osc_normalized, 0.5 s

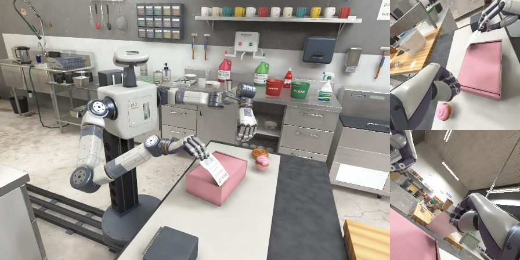R 672 -134 1046, 90 13 -42, 40 17 90, 0, tips 15 41 124, 21 53 125, 4 51 126, -12 46 121, -28 49 109. L 683 106 1040, -10 -10 -99, -72 70 0, 0, tips 15 -43 124, 21 -54 125, 4 -50 125, -12 -51 122, -28 -53 109. Camera 1129 -774 1484, -57 72 -39, 77 63 3

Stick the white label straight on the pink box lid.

[-0.077, 0.501, -0.014, 0.001, 0.003, -0.038, 1.00, -0.009, -0.001, 0.003, 0.000, 0.000, 0.000, 0.000, 0.000, 0.000, 0.000, 0.000, 0.000, 0.000, 0.000, 0.000, 0.036, -0.319, -0.097, 0.000, 0.001, 0.006, 1.00, 0.000, 0.000, 0.000, 0.000, 0.000, 0.000, 0.000, 0.000, 0.000, 0.000, 0.000, 0.000, 0.000, 0.000, 0.000]
